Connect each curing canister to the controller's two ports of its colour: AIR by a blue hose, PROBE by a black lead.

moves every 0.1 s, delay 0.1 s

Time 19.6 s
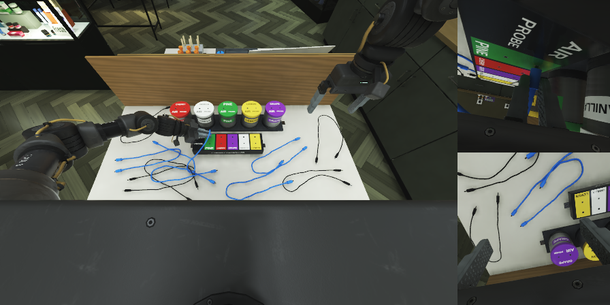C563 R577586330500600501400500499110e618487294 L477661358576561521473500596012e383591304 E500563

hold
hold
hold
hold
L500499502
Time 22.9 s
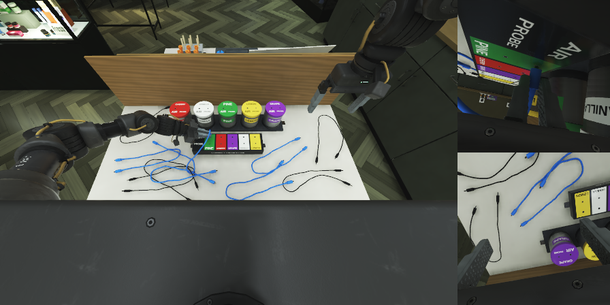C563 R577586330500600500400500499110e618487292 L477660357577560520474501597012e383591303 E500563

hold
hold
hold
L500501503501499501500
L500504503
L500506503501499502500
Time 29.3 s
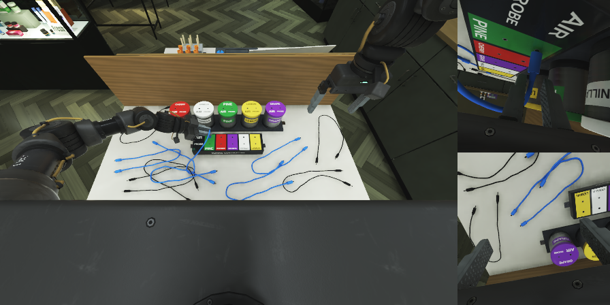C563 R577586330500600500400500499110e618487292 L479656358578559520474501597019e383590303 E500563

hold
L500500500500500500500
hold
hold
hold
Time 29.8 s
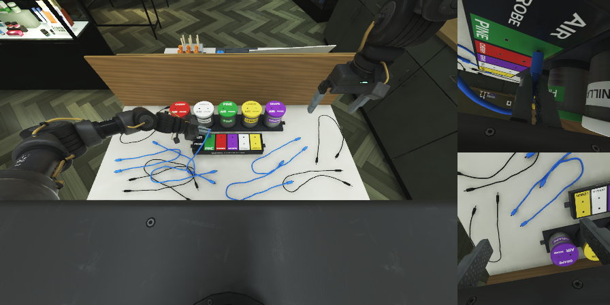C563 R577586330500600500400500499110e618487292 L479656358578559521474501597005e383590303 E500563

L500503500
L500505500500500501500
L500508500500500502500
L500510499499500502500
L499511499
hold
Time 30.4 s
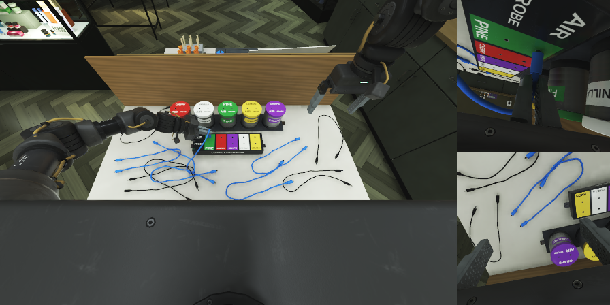C563 R577586330500600500400500499110e618487293 L478656359578559521474500597005e383590304 E500563

hold
L499514499499500503500
L499516499498499504500
L499519498
L499521498
L499522498498500504500
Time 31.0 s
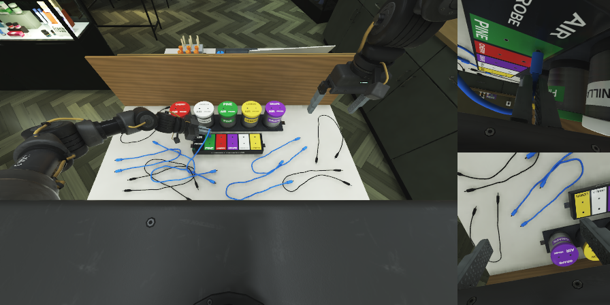C563 R577586330500600501400500499110e618487294 L479656359578559521474500596005e383590305 E500563

hold
hold
L499524497497500505500
L498526497496500505500
hold
L498526496
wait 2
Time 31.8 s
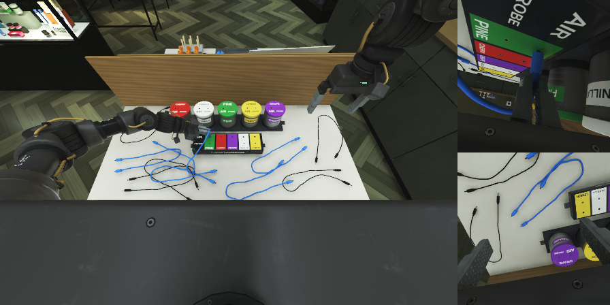C563 R577586330500600501400500499110e618487294 L479656359578559521474500596005e383590305 E500563

L498528496496500505500
L498529495
L498529495
L498528496496500505500
hold
hold
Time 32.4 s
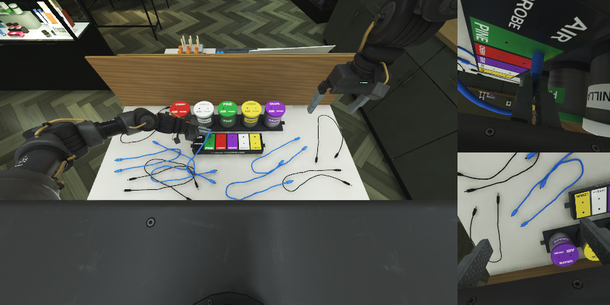C563 R577586330500600501400500499110e618487294 L479657359578559521474500596005e383591305 E500563

L498523496
L498519497497500504500
L499514498498500503500
L499508499499500501500
L500504500
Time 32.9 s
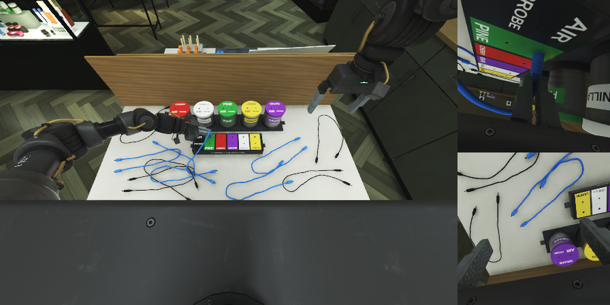C563 R577586330500600500400500499110e618487293 L479657358578559521474500596005e383591303 E500563

L500501501500500500500
L500500501
hold
hold
L500500501500500500522
hold
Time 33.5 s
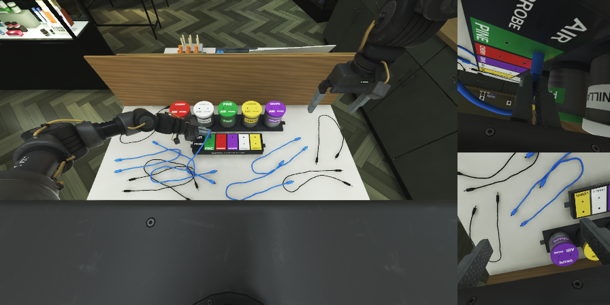C563 R577586330500600500400500499110e618486292 L479657358578559521474501597007e383591303 E500563

hold
hold
hold
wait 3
L494495498
L486488496501501501500
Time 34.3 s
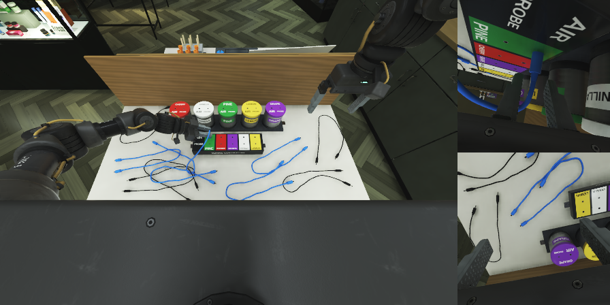C563 R577586330500600500400500499110e618487292 L478656357578559521474501597027e382590302 E500563

L475482494506505503500
L467481492512510505500
L464484491518516510500e475471493
L466488492521521514500
L470492494522524517500
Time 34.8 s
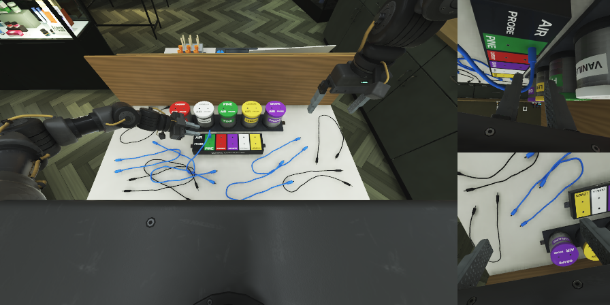C563 R577586330500600500400500499110e618487292 L463648354574565520495476597027e371578299 E500563

L473495495522525517500
L476497495521526517500
L477499495520527517500
L479499496519528517500
L479500497518528517500
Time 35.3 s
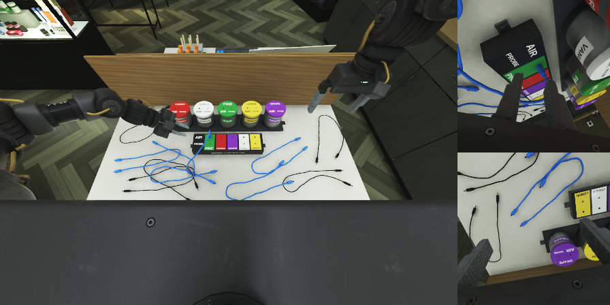C563 R577586330500600500400500499110e618486292 L450646351560579515548450572027e368567300 E500563

L480500497517530517500
L481501497516531517500
L483501497514531516500e506482510
L483502498514531516500e507481511
L482502498513532516500
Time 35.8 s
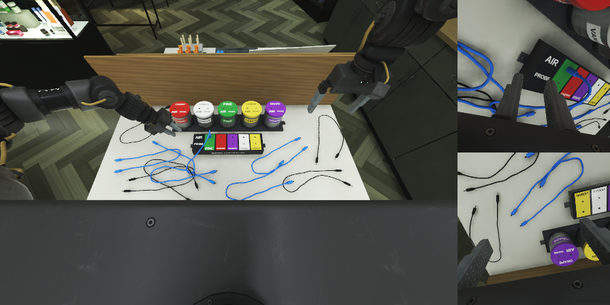C563 R577586330500600500400500499110e618487292 L440647350542590511588457520027e370558304 E500563

L483503498512533515500
L483503498511533515500
L483503498509533515500
L483503499508534515500
L484504500507534515500
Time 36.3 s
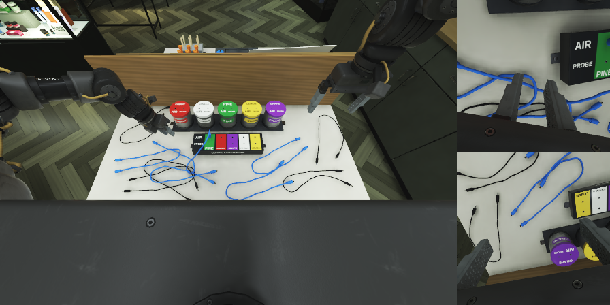C563 R577586330500600500400500499110e618486292 L432648349523597509590483460027e374552309 E500563

L484505500507534516500
L485505499506534515500e514489512
L484505499504535515500
L484506500503535515500
L483507501501534516500
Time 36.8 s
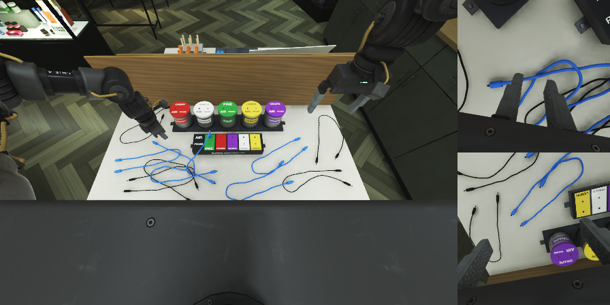C563 R577586330500600500400500499110e618487292 L423651349502599511551508415027e379548314 E500563

L483508501500535516500
L483509502499535516500e511505508
L482510502498534516500e510508507
L482513502497534516500e510513506
L481516503496533516500e511515506
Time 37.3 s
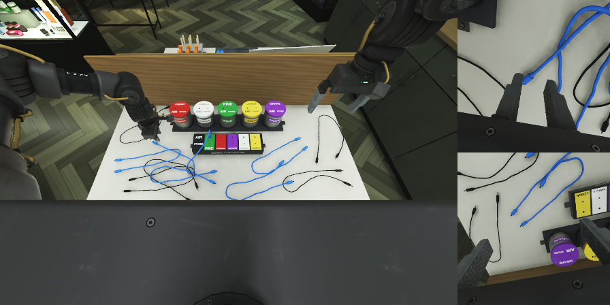C563 R577586330500600500400500499110e618486292 L414656350481597513490512401027e386550318 E500563

L482519504495529515500e511516506
L483522505495525512500e512514506
L487520504497516508500
L492515503498508504500
L496509501
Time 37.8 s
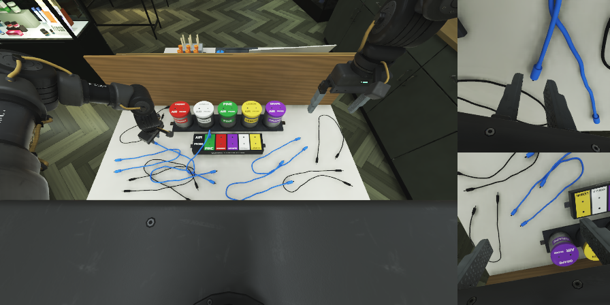C563 R577586330500600500400500499110e618486292 L407665352469594516454500411027e390556320 E500563

hold
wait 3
L500500500
L499502499500500499500
L499504499499500498500
L498506499499500497500
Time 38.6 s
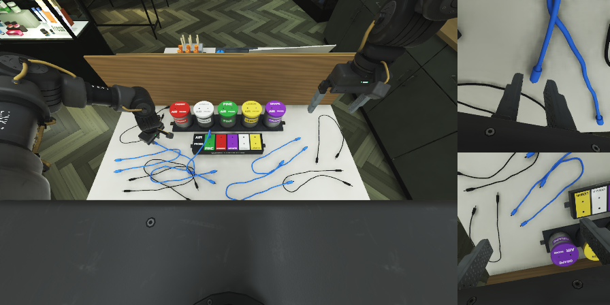C563 R577586330500600500400500499110e618486292 L407667352470594516454500411027e390558320 E500563

L498506499499501497500
L498506499499501498500
L498506500
L498506501500500499500
L499506500500500499500
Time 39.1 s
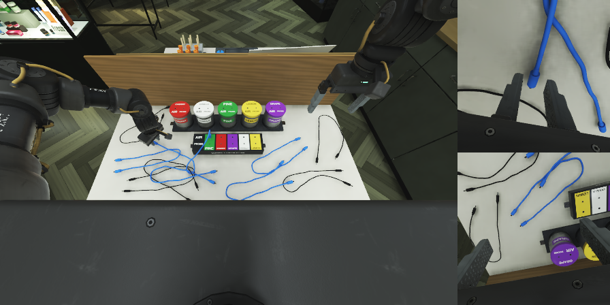C563 R577586330500600500400500499110e618486292 L406670352473595514453500412027e388559319 E500563

L498505500499500499500
L498505500499500499500
L498505501
L499506501
L499506501
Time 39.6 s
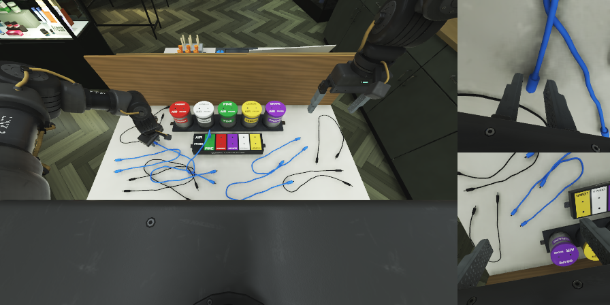C563 R577586330500600500400500499110e618486292 L405673352475596513453500412027e388561318 E500563

L499505500
L499503500
hold
hold
hold
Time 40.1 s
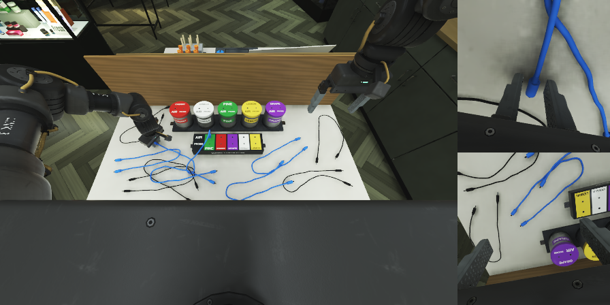C563 R577586330500600500400500499110e618486292 L404675352475596513453500412027e388562318 E500563

L500500500500500500473
hold
hold
hold
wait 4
L501491501
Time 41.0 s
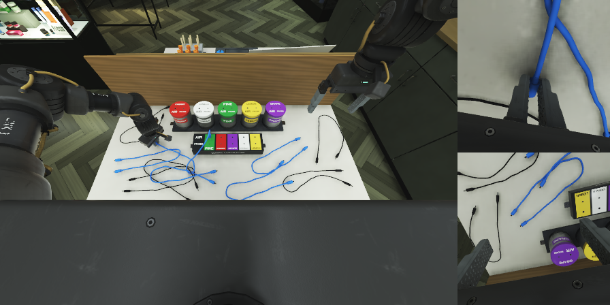C563 R577586330500600500400500499110e618486292 L404675352475596513453500412012e388562318 E500563

L504482502501500499500
L513469505502500496500
L523463506504499492500
L533460509507495485500
L540462511508492479500
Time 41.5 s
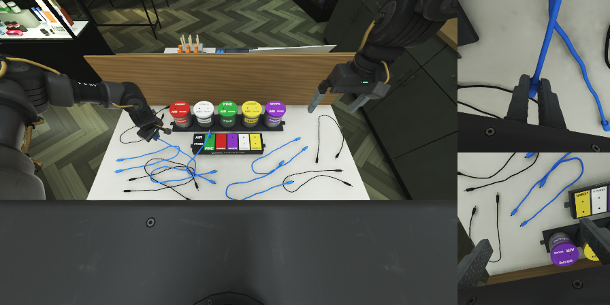C563 R577586330500600500400500499110e618487292 L413660355485597519456511411012e383553316 E500563

L544465512508489475500
L545468512507486474500
L544472512506484473500
L545474512504484471500
L544477512502483471500e487509488
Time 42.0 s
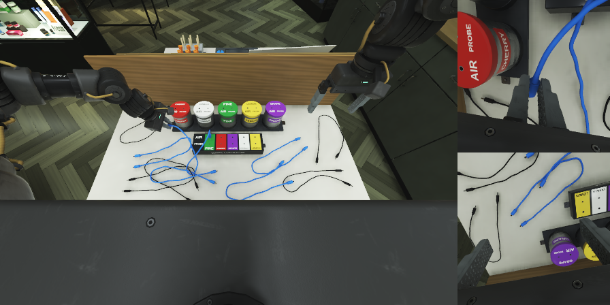C563 R577586330500600500400500499110e618486292 L435644361523592532489534407012e374552309 E500563

L544478512501483470500e492512491
L544480513500483470500
L545482514500483470500
L545484515499483470500
L546486516498483470500
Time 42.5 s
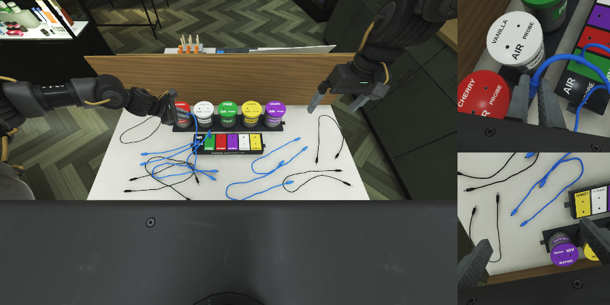C563 R577586330500600500400500499110e618487292 L458634368554572544534528410012e372561306 E500563

L547488519498484471500
L548491521499486472500
L549497524501488474500
L550502527502490477500e535541511
L546508527503493483500
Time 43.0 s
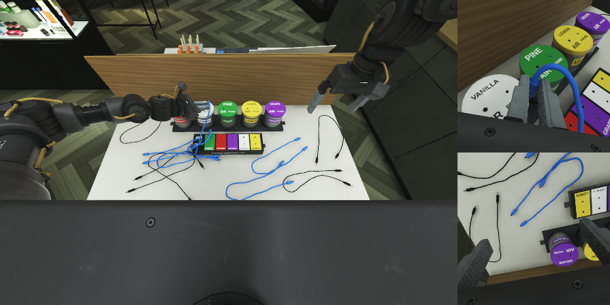C563 R577586330500600500400500499110e618487292 L483631380570543557562504422012e383580309 E500563

L539512525503496489500
L527513519502498495500
L517509512501499498500
L508504506
L503502502
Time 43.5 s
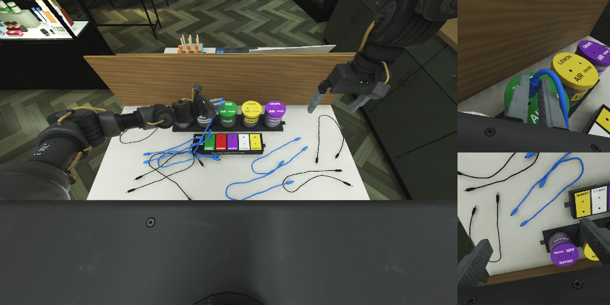C563 R577586330500600500400500499110e618487292 L495636388572533561565500424012e396589313 E500563

hold
hold
hold
L501501499
L500502499
L500503499
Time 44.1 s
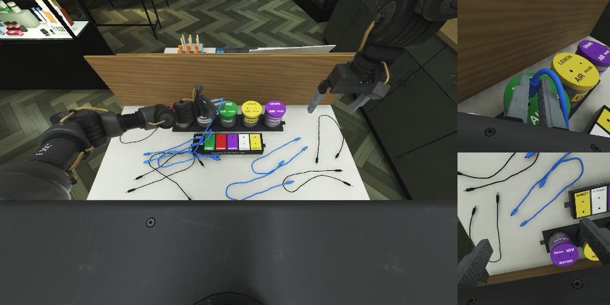C563 R577586330500600500400500499110e618487292 L495636388572534561565500424012e396589313 E500563

L499503499499499501500
L500505499
L500506499
L501507500
L500506500
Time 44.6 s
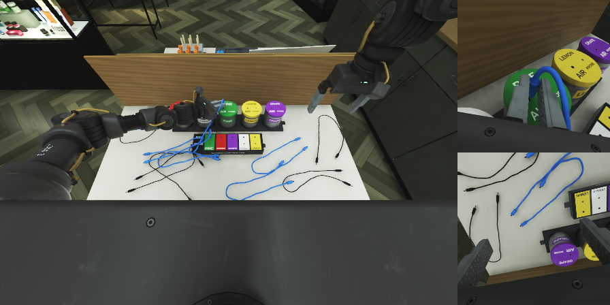C563 R577586330500600500400500499110e618487292 L495638388571535561565500424012e397590312 E500563

L500505500
L500505500500500500500
L500505500
hold
hold
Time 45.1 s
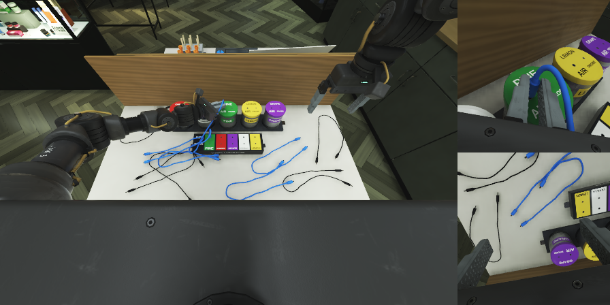C563 R577586330500600500400500499110e618487293 L495639388571533562565500424012e397591312 E500563

L500507500
L500509500
L500510500
L500512500
hold
hold
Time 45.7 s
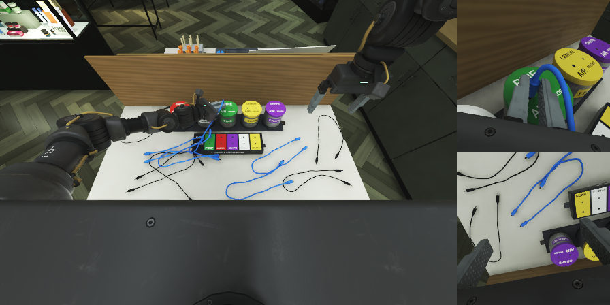C563 R577586330500600500400500499110e618487293 L495639389572532562565500424012e398592313 E500563

L500505500
L500498500
L500496500
hold
L499496499
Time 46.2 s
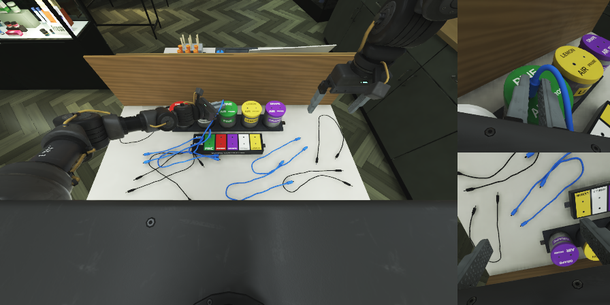C563 R577586330500600500400500499110e618486291 L494639387571535561565500424012e397590312 E500563

L499497499
L499499499
L500504499
L500506500
L501506500
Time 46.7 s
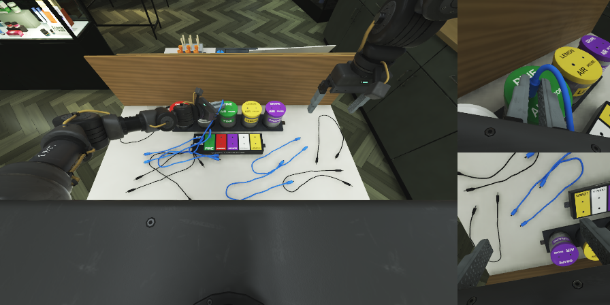C563 R577586330500600500400500499110e618487292 L494639388571534561565500424012e397591312 E500563

hold
L500505500
hold
hold
L500507500
L500509500
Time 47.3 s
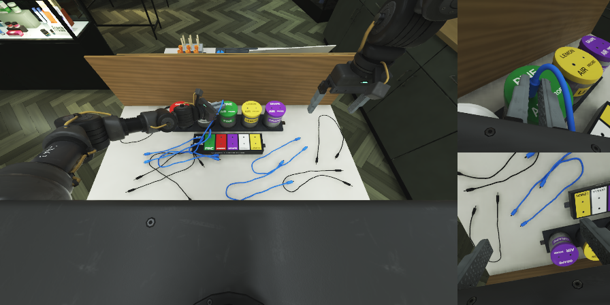C563 R577586330500600500400500499110e618487293 L494639388571533562565500424012e397592312 E500563

L500510500
L500511500
hold
hold
hold
L500503500
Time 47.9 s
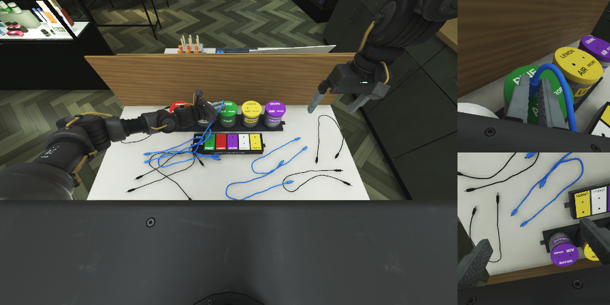C563 R577586330500600500400500499110e618487293 L494640388572532562565500424012e397592312 E500563

L500496500
L501495501
L502495502
hold
L502496502
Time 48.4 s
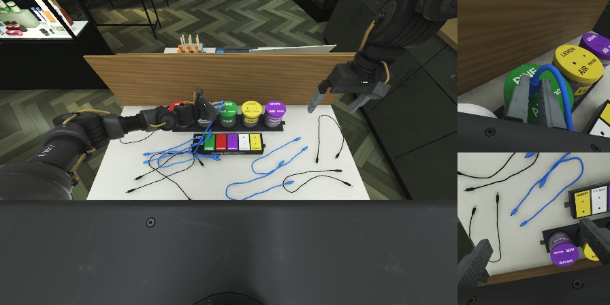C563 R577586330500600500400500499110e618486292 L495640388571536561565500424012e397590312 E500563

L502497502
L502499501
L502501501
L502503501
hold
hold
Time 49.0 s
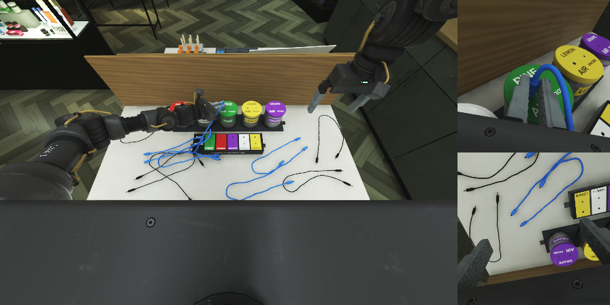C563 R577586330500600500400500499110e618487293 L495640388571534561565500424012e398591313 E500563

hold
L502505502
L502507502
L502509502
L502510502
hold
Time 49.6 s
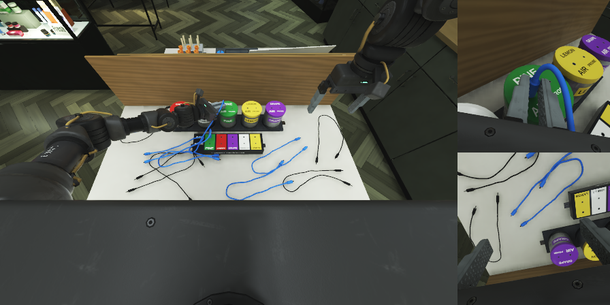C563 R577586330500600501400500499110e618487293 L495640389571533562565500424012e398592313 E500563

hold
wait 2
L501508500
L500507500
L500506499
hold
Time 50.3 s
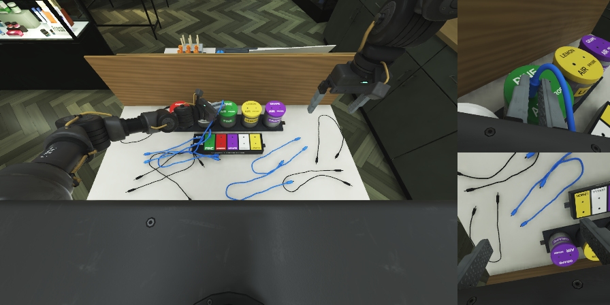C563 R577586330500600500400500499110e618487292 L494640388571533562565500424012e397592312 E500563

hold
L500506500
hold
L500505500
hold
L501506500
L501506499
L500505498
hold
L500506498
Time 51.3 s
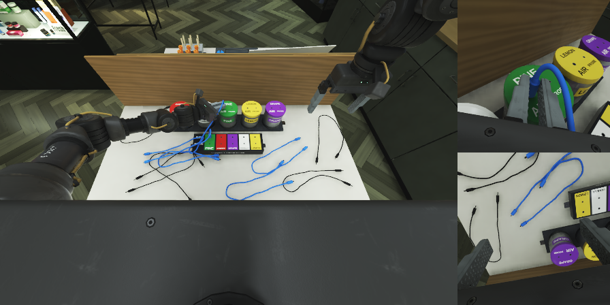C563 R577586330500600500400500499110e618487292 L495640388571533562566500424012e397592312 E500563

L499506498
L498506498
hold
L498506499
L497506500
hold
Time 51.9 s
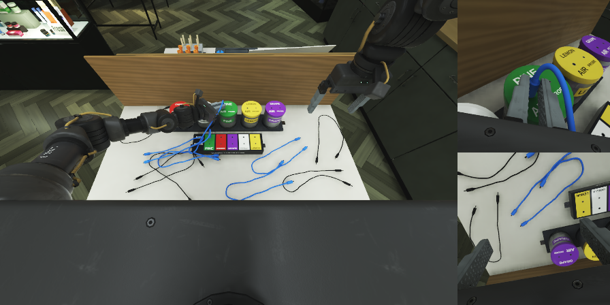C563 R577586330500600500400500499110e618487292 L494640388572533562565500424012e397592312 E500563

L498506500
L499506501
L498506502
L499506502
L500506501
L501506501
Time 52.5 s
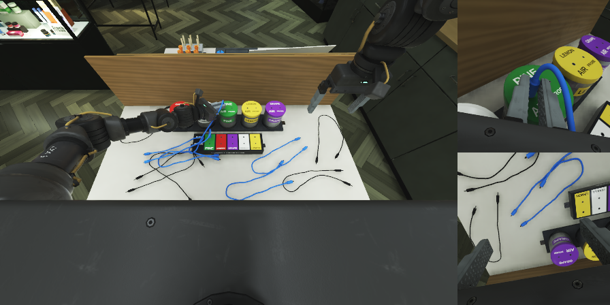C563 R577586330500600500400500499110e618487293 L494640388572533561565500424012e397592312 E500563

L501506502
L501506501
L502506500
L502505499
hold
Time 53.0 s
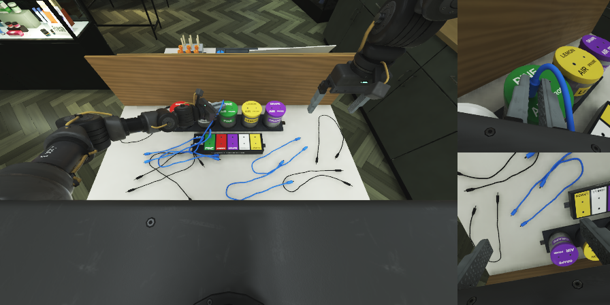C563 R577586330500600500400500499110e618487293 L495640388571534562566500425012e398592312 E500563

hold
L502505497
hold
L501505496
L500506496
hold
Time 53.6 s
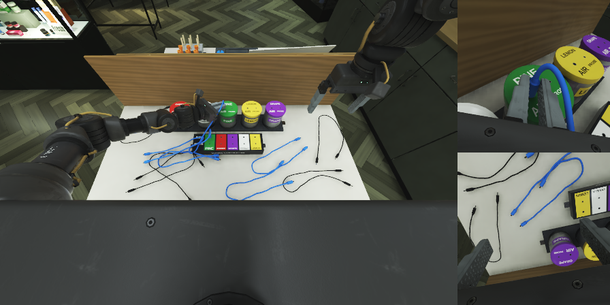C563 R577586330500600500400500499110e618487292 L495640387571533562566501425012e397592311 E500563

L499506495
L498506495
L498506496
L497506496
L496506496
